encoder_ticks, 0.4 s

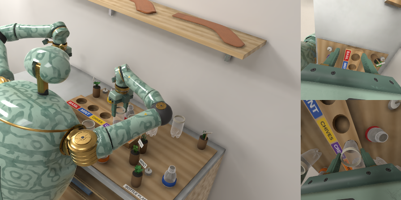R joints 117 26 -89 102 -115 116 -42, 488 -79 112, 0 0 -100, 98 -17 0, 58. L joints 152 59 -112 114 -103 122 101, 434 285 201, 1 0 -100, 100 0 1, 67. Torso joints 207. Base. Camera -441 -801 929, 73 44 -52, 59 -80 15
3385,2343,1041,3209,735,3366,1573,58,3780,2718,770,3348,880,3431,3198,67,207,0,0,2048

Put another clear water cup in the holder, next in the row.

3391,2342,1042,3207,738,3371,1569,66,3780,2718,770,3348,880,3431,3198,67,207,0,0,2048
